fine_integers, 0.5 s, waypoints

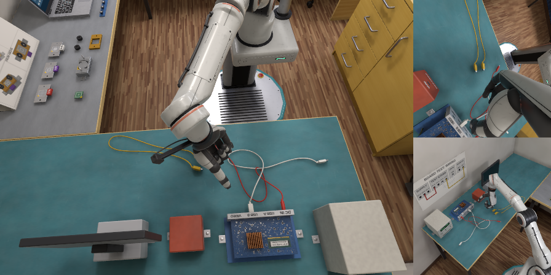R 751 -220 139, 56 45 -70, -73 -13 -67, 39, tips 22 20 175, 24 99 157, 9 62 106, -14 57 94, -30 55 84. Base. Camera 961 -253 841, -44 -1 -90, 7 100 -4
75051,-21972,13925,-19099,13914,-2576,3871,2219,2027,17531,2376,9853,15746,866,6203,10552,-1442,5709,9355,-3017,5543,8442,0,0,0

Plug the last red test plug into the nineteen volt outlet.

68779,-22180,12281,-19556,20470,-2422,1408,2406,4141,15473,2418,8916,15659,865,6197,10566,-1452,5699,9334,-2997,5607,8384,5,1,0
